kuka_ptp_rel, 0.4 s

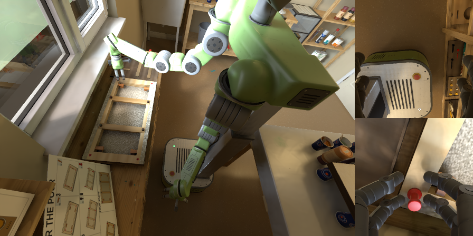R joints 15 27 32 42 135 127 7, 604 -339 837, -1 0 -100, -39 92 0, 26, tips 19 -21 147, 18 21 147, -18 21 146, -18 -21 147. L joints 66 -26 1 96 156 84 -97, 148 348 572, 0 0 -100, 99 -11 0, 126, tips 18 74 147, 18 -74 147, -18 -74 147, -18 74 147. Torso joints 689. Base. Camera 279 508 1636, -9 -57 -82, -99 -5 14

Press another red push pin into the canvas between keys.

R: PTP_REL {A1 2.20, A2 -2.13, A3 7.13, A4 -0.40, A5 -5.16, A6 7.76, A7 -7.62}
R: GRIP(24.9)
R: SET_index({index_x 0.0, index_y -1.1, index_z 0.1})
R: SET_ring({ring_x 0.0, ring_y 1.2, ring_z 0.0})
L: PTP_REL {A1 -0.03, A2 -0.05, A3 0.01, A4 0.07, A5 -0.01, A6 0.02, A7 0.02}
